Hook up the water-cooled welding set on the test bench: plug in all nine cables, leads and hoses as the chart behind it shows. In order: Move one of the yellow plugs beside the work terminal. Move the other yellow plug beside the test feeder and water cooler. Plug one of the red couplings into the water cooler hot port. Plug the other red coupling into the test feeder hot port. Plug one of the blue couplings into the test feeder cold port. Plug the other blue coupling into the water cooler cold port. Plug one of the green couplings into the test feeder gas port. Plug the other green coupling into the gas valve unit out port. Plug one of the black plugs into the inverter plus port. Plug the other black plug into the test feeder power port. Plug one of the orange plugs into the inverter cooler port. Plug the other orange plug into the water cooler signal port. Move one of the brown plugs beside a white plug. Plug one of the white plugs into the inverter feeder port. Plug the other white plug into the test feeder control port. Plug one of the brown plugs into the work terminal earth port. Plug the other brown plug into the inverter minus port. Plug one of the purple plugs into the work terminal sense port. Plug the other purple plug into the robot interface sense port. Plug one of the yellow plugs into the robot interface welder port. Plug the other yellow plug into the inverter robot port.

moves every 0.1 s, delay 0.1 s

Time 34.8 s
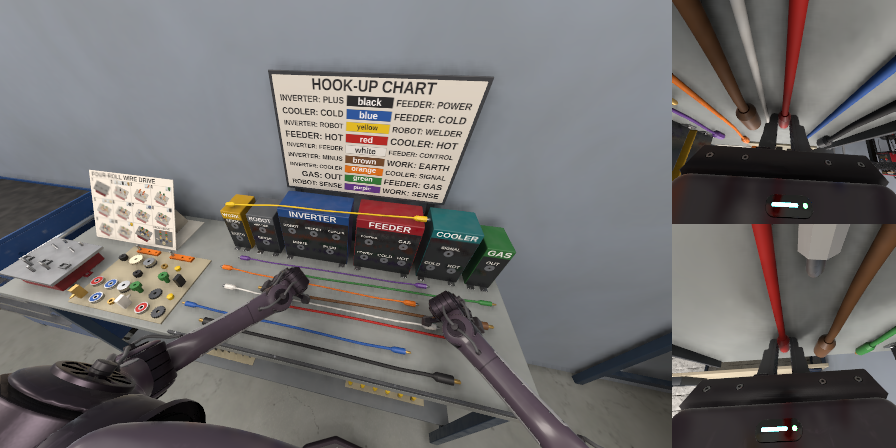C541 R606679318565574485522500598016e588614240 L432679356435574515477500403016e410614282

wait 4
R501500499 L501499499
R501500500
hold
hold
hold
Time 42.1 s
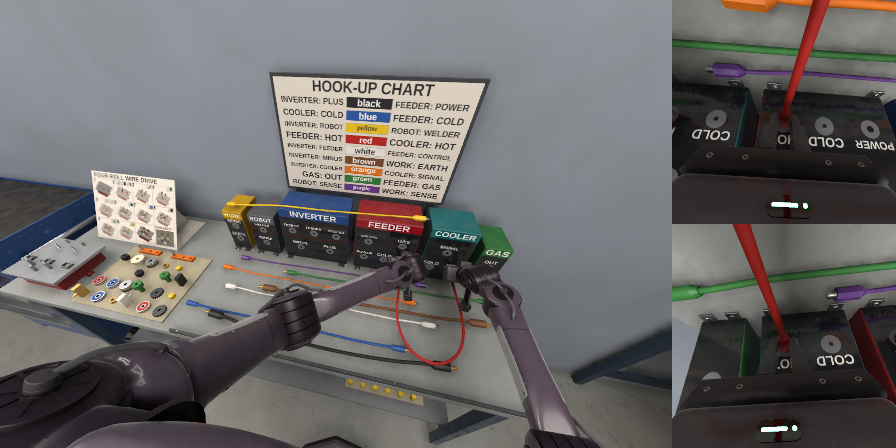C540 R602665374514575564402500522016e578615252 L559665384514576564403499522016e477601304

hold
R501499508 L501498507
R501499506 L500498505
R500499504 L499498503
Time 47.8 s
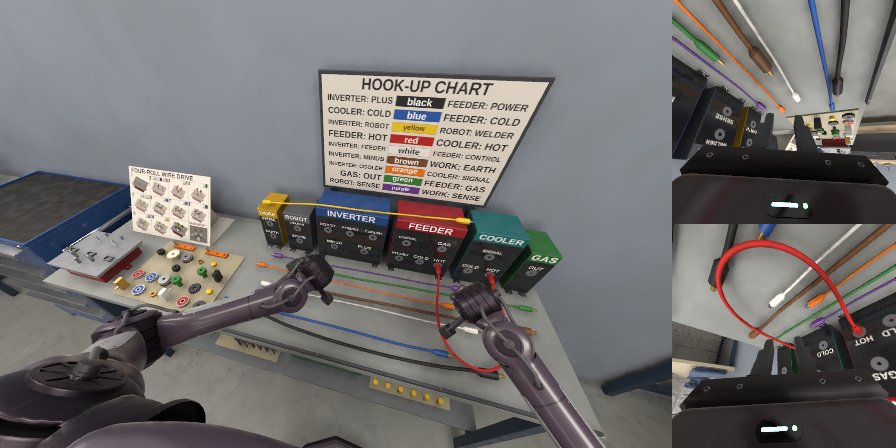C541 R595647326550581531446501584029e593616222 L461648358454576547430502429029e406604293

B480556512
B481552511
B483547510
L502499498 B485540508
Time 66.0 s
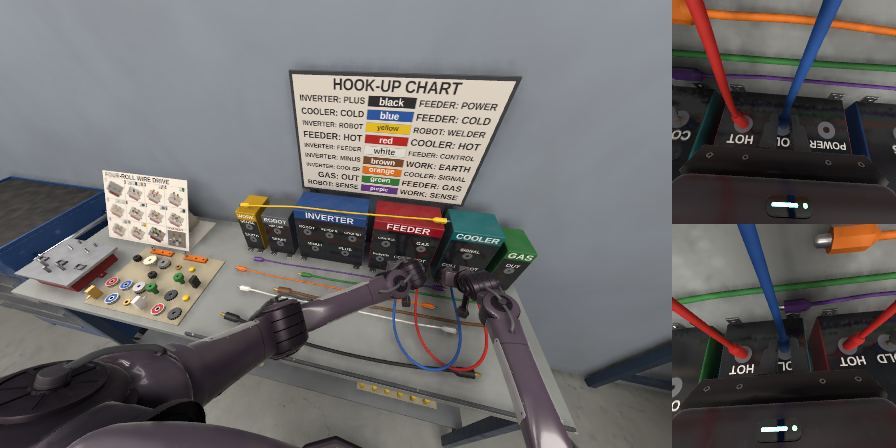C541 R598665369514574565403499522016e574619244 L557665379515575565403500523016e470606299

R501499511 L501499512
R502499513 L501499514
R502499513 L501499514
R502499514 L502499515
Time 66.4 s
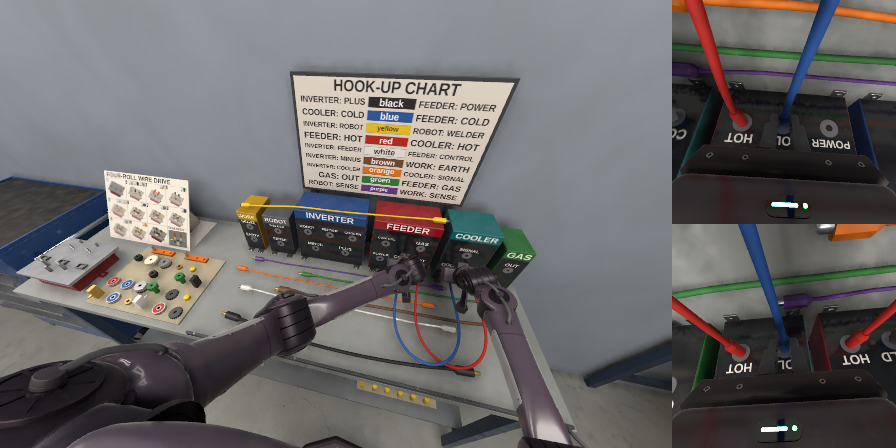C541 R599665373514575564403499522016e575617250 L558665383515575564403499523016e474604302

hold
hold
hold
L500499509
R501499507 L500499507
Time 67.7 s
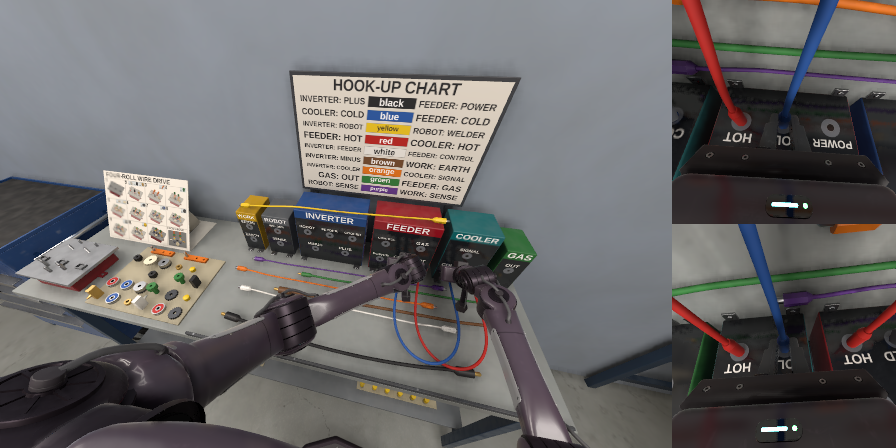C541 R598665373514575565403499523016e574617249 L557665382515575564403500523016e473604301

hold
R499499500501500499500 L498499500500500500500
R498497497 L498496497
R497488489500500500500 L496488489
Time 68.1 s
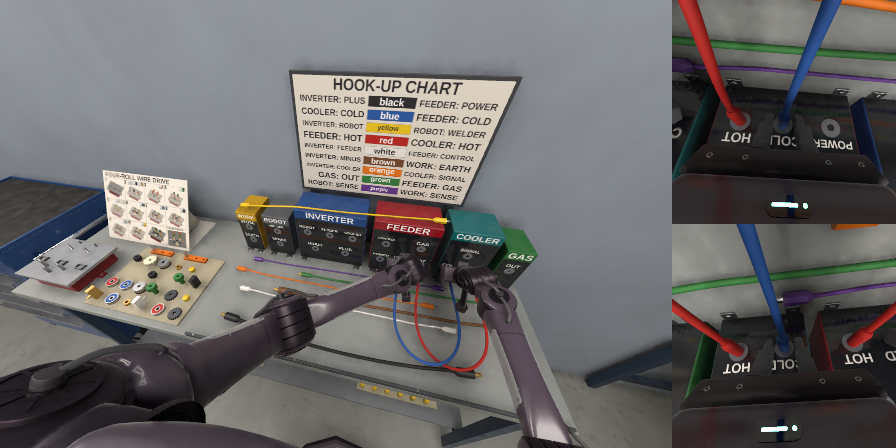C541 R598665373515574565403499523029e574617247 L557665382515574565403500523029e473604299

R496478482e504505487 L495478481500500500500e483506503
R494468475 L493468475
R494463470 L490463472500500499500
R495465470498502501500 L484462474498499497500
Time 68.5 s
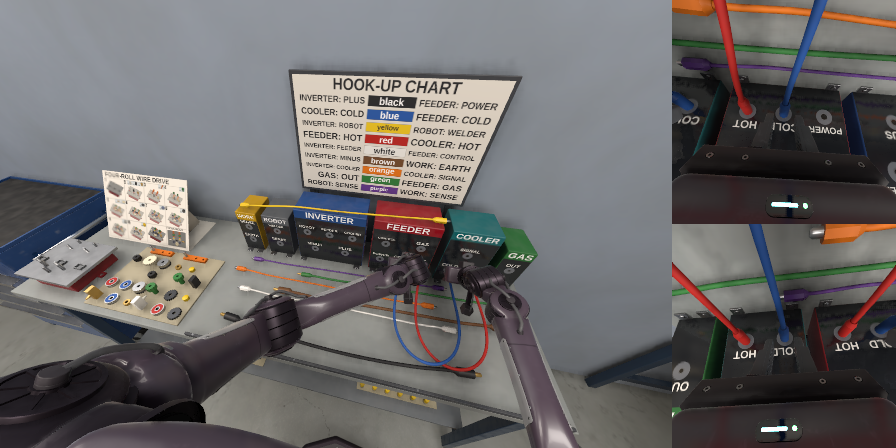C541 R597656365515574565403499523029e575620240 L556656375515575565403500523029e465607300

R497470471496505502500 L477463479494498496500
R498476472494507502500 L470465484491497495500
R498480473493508503500 L465467487490497494500
R494485474493508503500 L461473490491496494500
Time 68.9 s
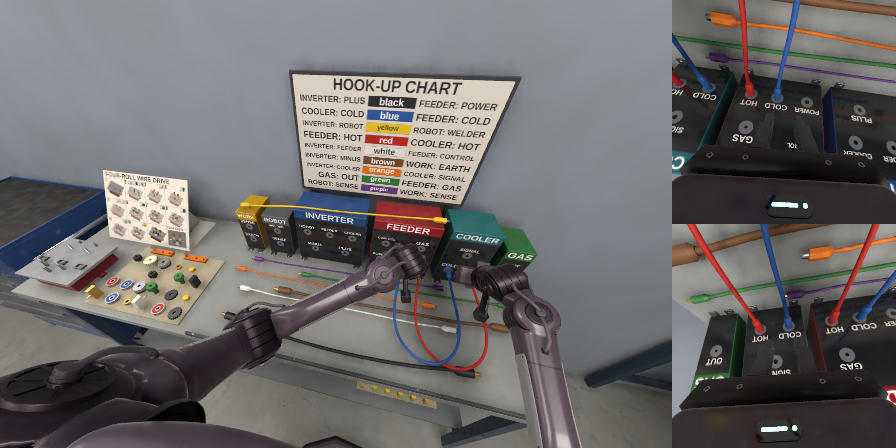C541 R596642351518579559405498530029e568624235 L545638365519579558402509519029e454616293

R491490476494509502500 L458480492492493495500
R491495482496510501500 L457489495495488498500
R492498488499510500500 L459498498498484501500
R492501491500510499500 L459505501500482502500
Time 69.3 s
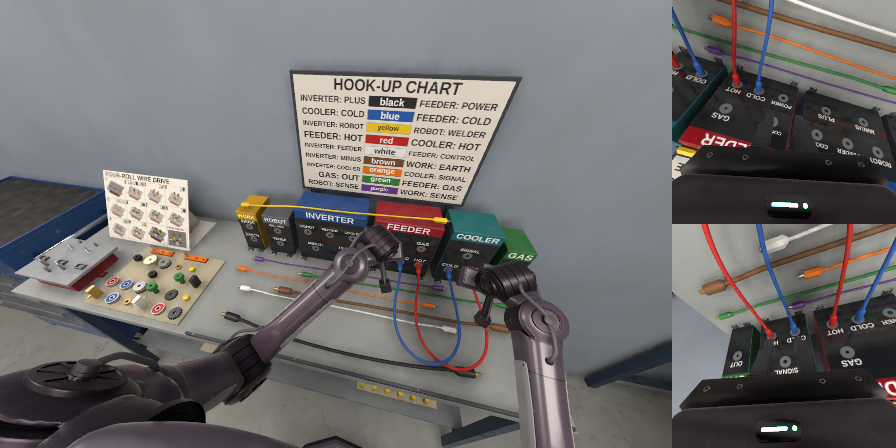C541 R593638343522583551409498542029e567625233 L529631363518583552402517508029e450620287

R491502491500510499500 L457508502500482502500
R489502491500510499500 L457508501500483502500
R488503491500510498500 L457508500500483502500
R488504491500510498500 L457508500500482502500
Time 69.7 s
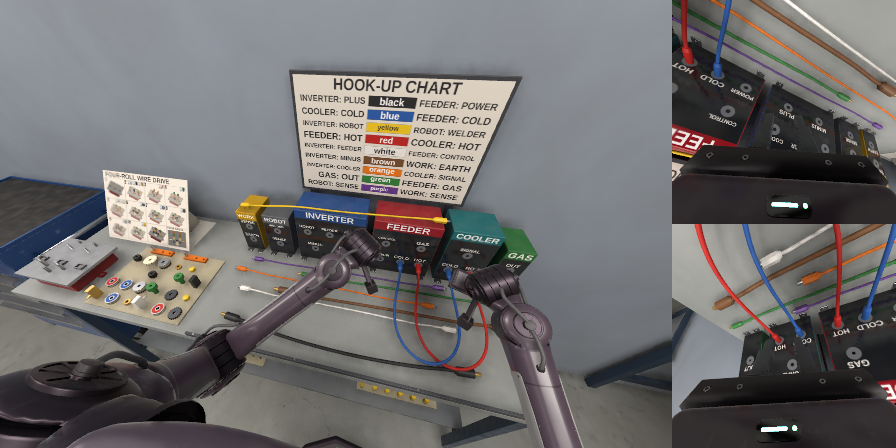C541 R589639339531583547417499556029e575623228 L510634363501584555403514481029e436619289

R488505491501510499500 L457508501500482502500
R487505491501510499500 L458508500500483503500
R487504491500510499500 L458508500501483503500
R488504491500510499500 L458508500501482502500
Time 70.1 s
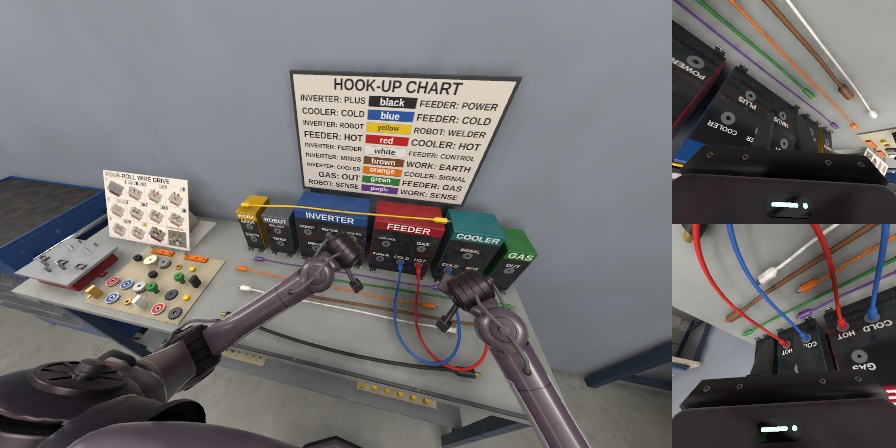C541 R583642335541581541428501570029e587618229 L489638364482583553413511453029e423615291

R489505491500510499500 L458509499500482502500
R490505492500510499500 L459509500500483502500
R491504493500509499500 L462509501500483502500
R492504494501508498500 L473513505501483503500
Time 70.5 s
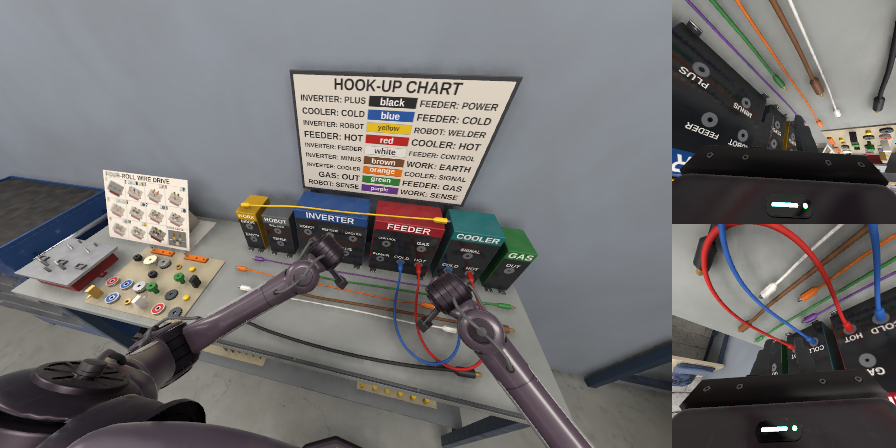C541 R579644332548580535439502579029e591615232 L473642365468582547426509433029e417612290

R492505495502506498500 L484519510502484505500
R494505497502503498500 L499524516503485507500
R497505498502501498500 L510528521504485508500
R499505499503501498500 L515529523504485508500
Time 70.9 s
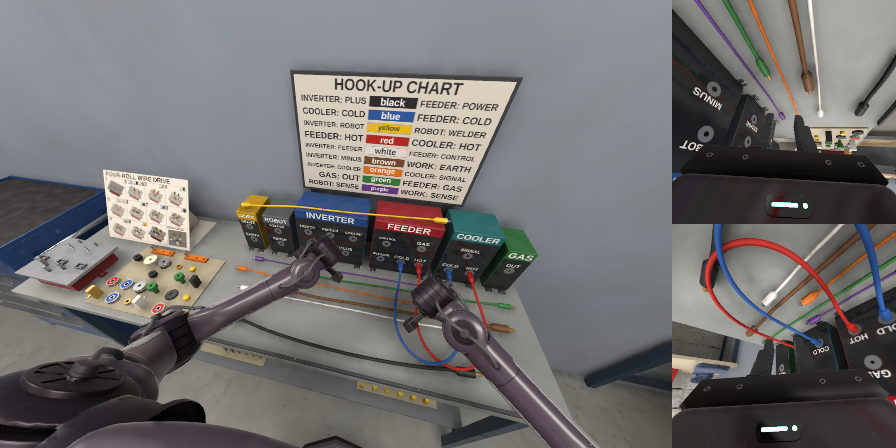C541 R576646331554578532446502584029e594612236 L466651370451578539445507417029e420610296

R500505500503501498500 L516529522504486508500
R500503500503500498500 L515525518504488507500
R500502500502500498500 L512519514503491505500
L507510507501495502500
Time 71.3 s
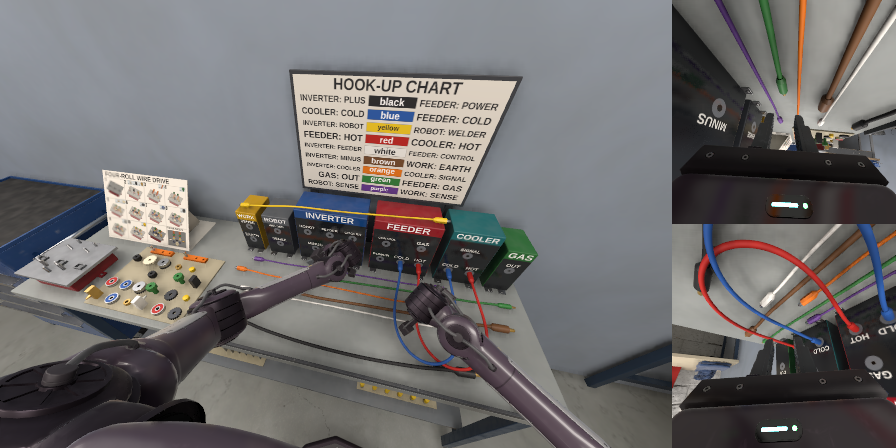C541 R575648331557575535447500585029e596609237 L472664380433568530464506407029e441607305

L502502500500499500500
R498499498
hold
hold
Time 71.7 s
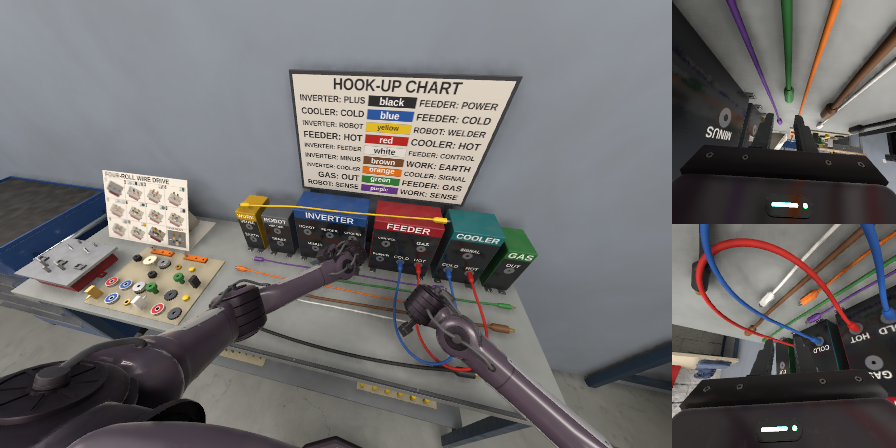C541 R575649331557574535447500585029e597608238 L474666382431566528468506405029e448606307

hold
L501500499
L501500498
hold
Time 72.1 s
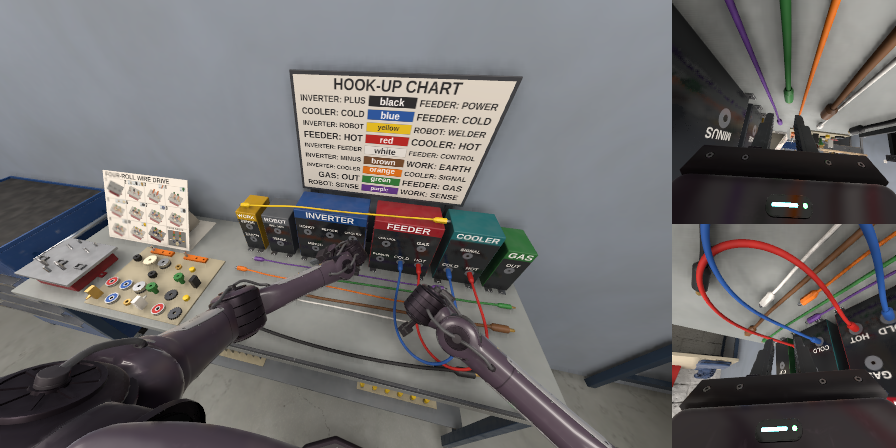C541 R575649331557574535447500585029e597609238 L474666382431567528468506406029e448606306

hold
hold
L496504500498497498495
L492509501496493495500
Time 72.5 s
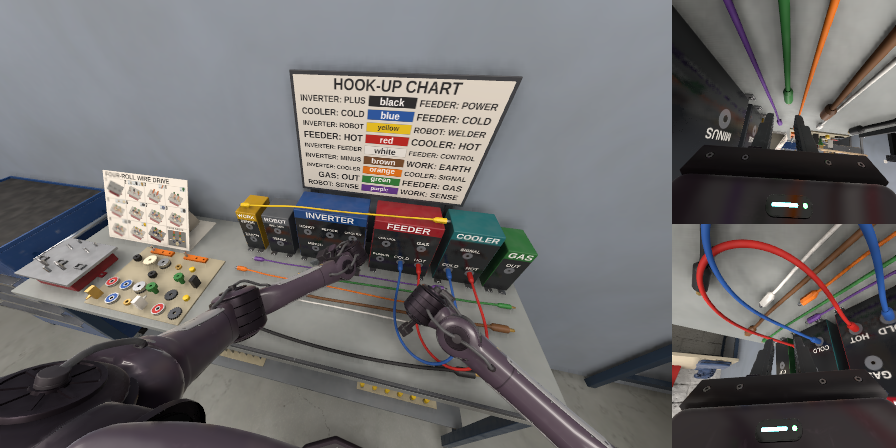C541 R575649331557574535447500585029e597609238 L473667382431568526470506405029e449606306

L491511500494492494500
L491512500495493495500
L492514500497496497500
L493517499
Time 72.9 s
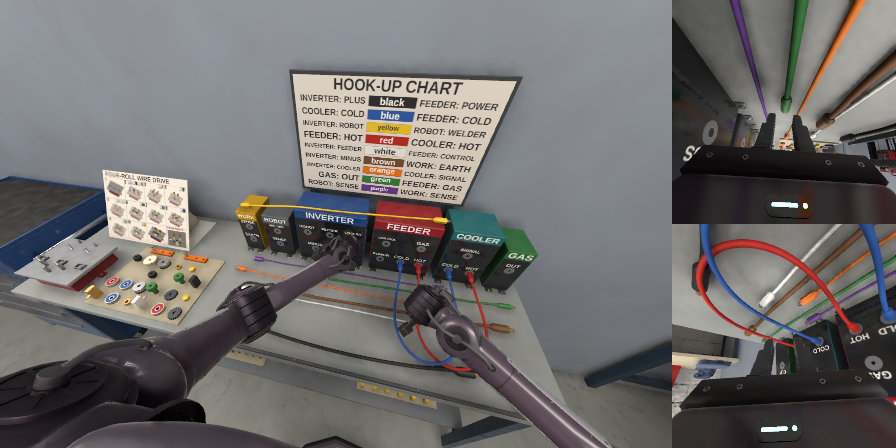C541 R575649331557574535447500585029e597609237 L470673383434574514479501402024e453606306

L495515499
L498510498
L500504498
hold
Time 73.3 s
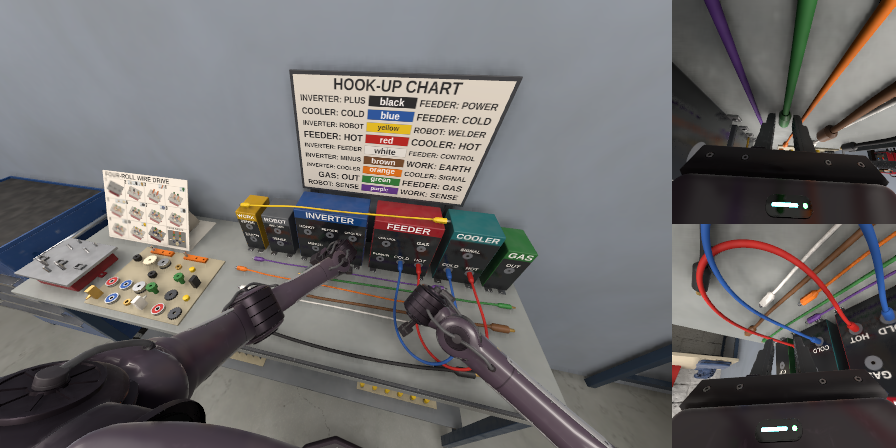C541 R575649331557574535447500585029e597609238 L469679383434574514480500402024e457605305

hold
L498498499500500500476
hold
hold
L500499498
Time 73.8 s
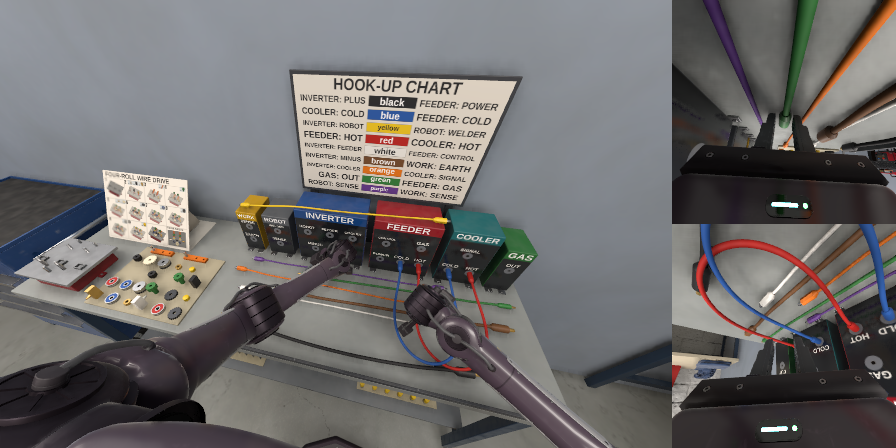C541 R575649331557574535447500585029e597609238 L469679383434574514480500402024e457605305

hold
hold
hold
hold
R499499499501502500500 L494485499504501501500
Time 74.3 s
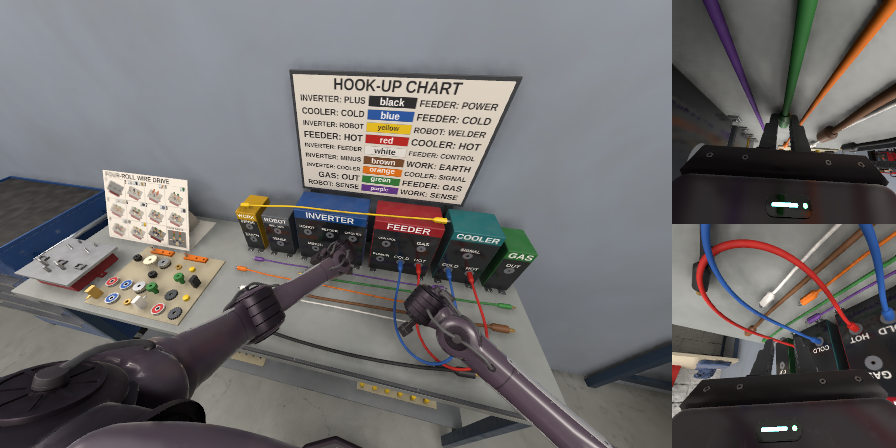C541 R575649331557574535447500585029e597609238 L469679383434574514480500402016e457605306

R499499499501505501500 L489470498509503502500
R498498499501507501500 L485459497511505503500
R498498498501508501500 L482453496512506505500
R499499500501510501500 L477454498514506506500
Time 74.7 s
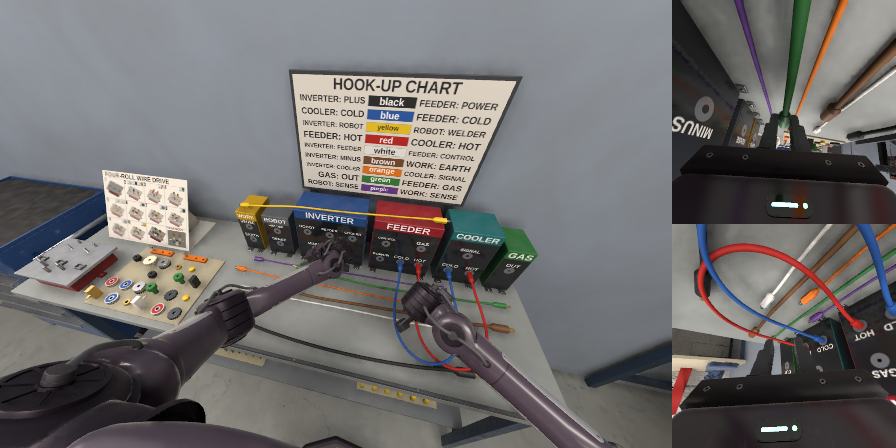C541 R575649331559574531454499589029e596609239 L464665382433569528473513404016e442607305

R499499504502511502500 L472459501514505507500
R498500507503512503500 L464467504514504508500
R497500508504513503500 L459473506514504508500
R496499508504512503500 L462479506513503507500
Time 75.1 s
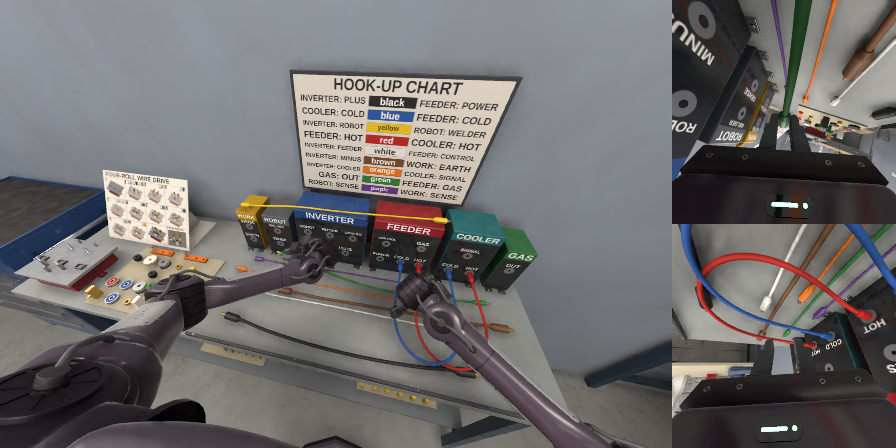C541 R574649334562576522474493596029e590610246 L448648384429551549462531413016e416595308

R497499506503510502500 L470484504510502506500
R499500503502506501500 L484491501505501504500
hold
R502500498
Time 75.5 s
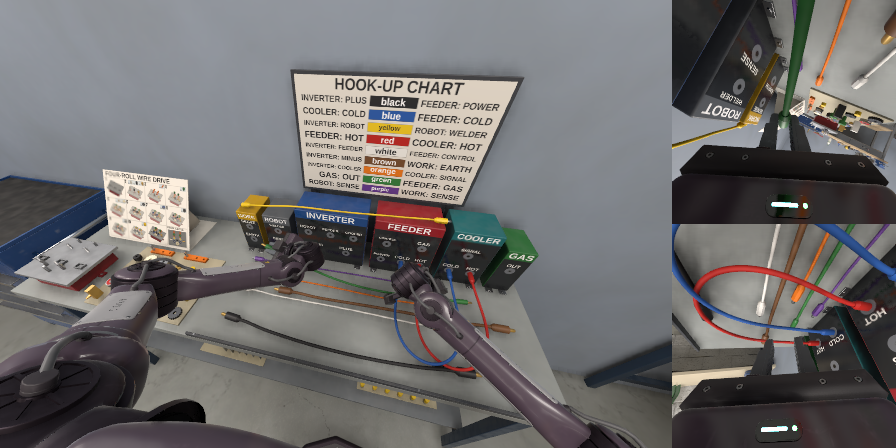C541 R574649336562576518484490598029e588610249 L440644386428542555459537417016e411589309

hold
hold
hold
R500499498
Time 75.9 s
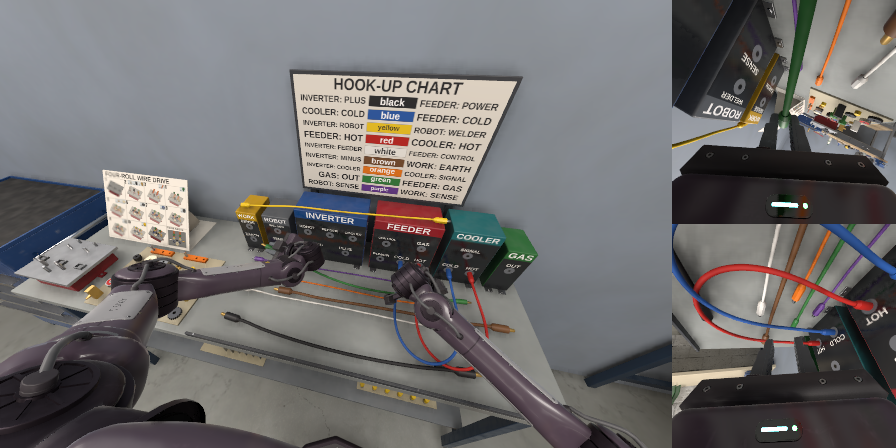C541 R574649336562576519483490598029e588610249 L440644386428542555459537417016e410590309

hold
hold
hold
R501499498 B501503502
B503513507
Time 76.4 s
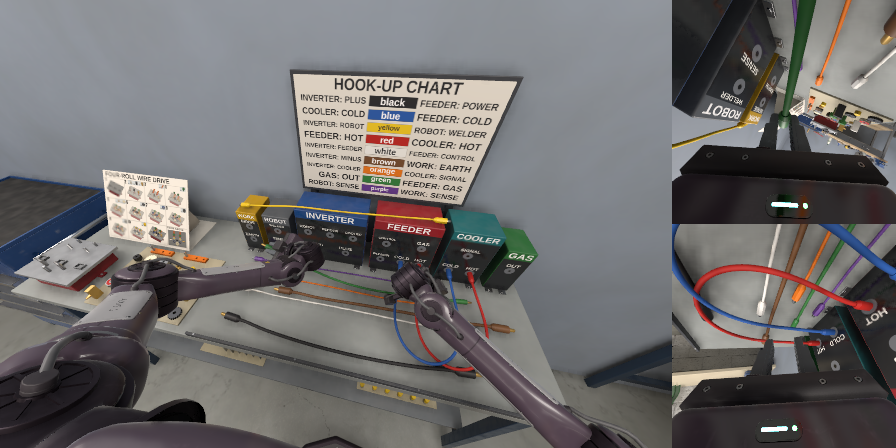C541 R573649336562576519483490598029e588610249 L440644386428542555459537417016e410590309

B505526514
B507538521
L492502502 B509546526
B509549527
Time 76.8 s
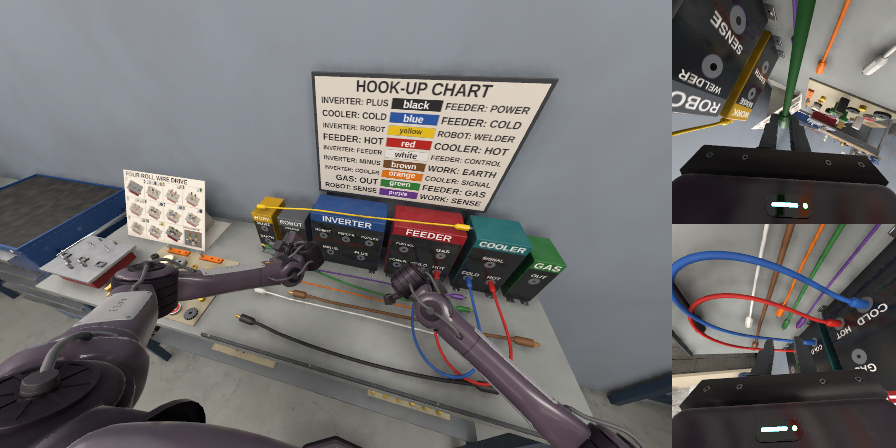C541 R572649336562576519483490598029e589610247 L439643386427542555459537417016e412590309

B509548526
L503497497501501500500 B508541523
B506530517
B503517510
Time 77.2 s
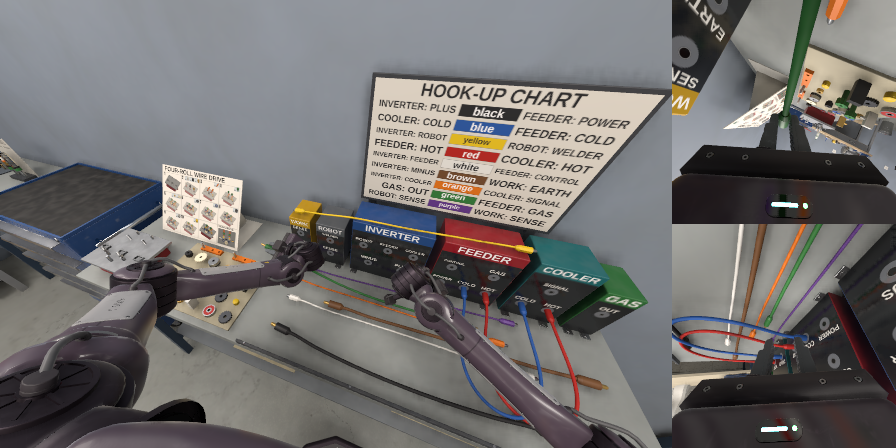C541 R574648335562576518483490598029e592610246 L441644385428543555458537417016e414589307

L506496496
hold
hold
hold
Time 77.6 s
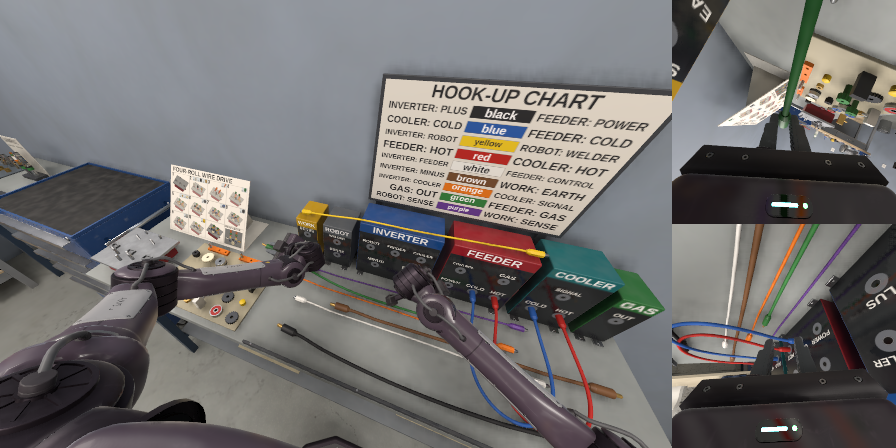C541 R574649335562576519483490598029e588610249 L441643386428542555458537417016e409589310

hold
hold
hold
hold
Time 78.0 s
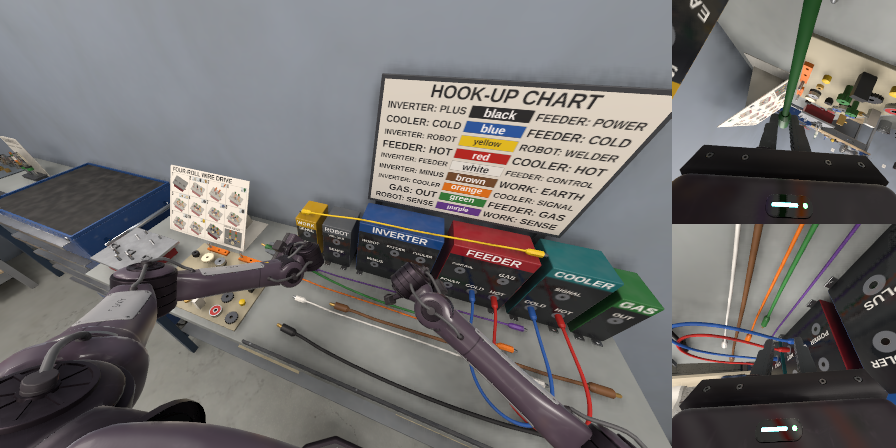C541 R574649336562576519483490598029e589610248 L440644386428542555458537417016e411589309

hold
R509504499500504500500 L504492504503502502500
R515509501500509501500 L505487511505504504500
R518514502500513501500 L503483516507506505500
